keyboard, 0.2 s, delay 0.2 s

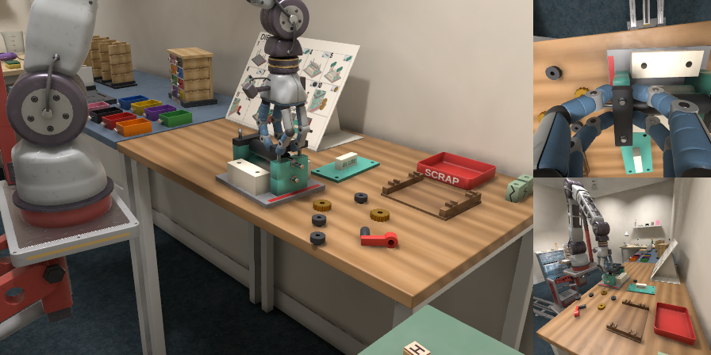R 31 339 1000, -1 100 -1, -60 0 80, 17, tips 19 -16 145, 18 17 146, -18 17 146, -18 -16 146. Base. Camera 1279, 0 38 92, 100 0 0

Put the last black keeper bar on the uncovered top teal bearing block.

> f5 x15
